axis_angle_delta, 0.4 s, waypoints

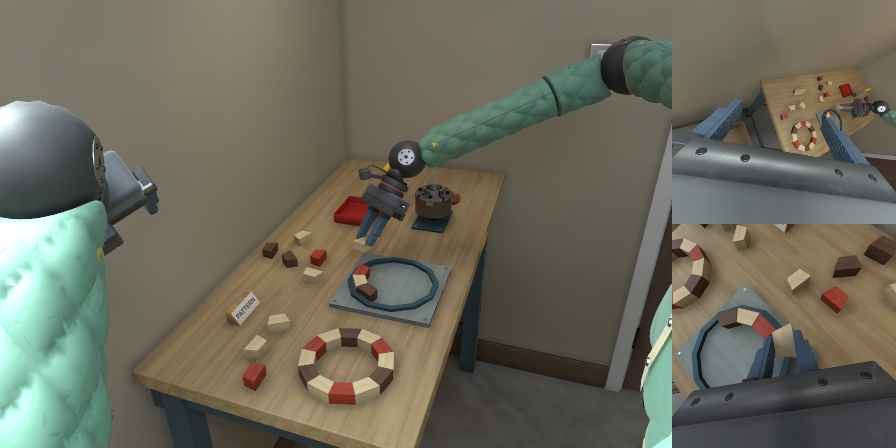R 752 -417 908, 26 54 -80, 91 -43 0, 27. L 711 254 1271, 57 -49 -66, -39 -87 31, 110. Base. Camera 227 547 1539, 47 -75 -47, -86 -51 -5

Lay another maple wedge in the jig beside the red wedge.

right position: -2.5 1.4 -1.9; rotation: 0.02 0.01 1.00 3.4; gripper: 0.0
left position: 0.0 0.0 0.0; rotation: -0.51 0.83 0.24 0.1
base: 0.0 0.0 0.0
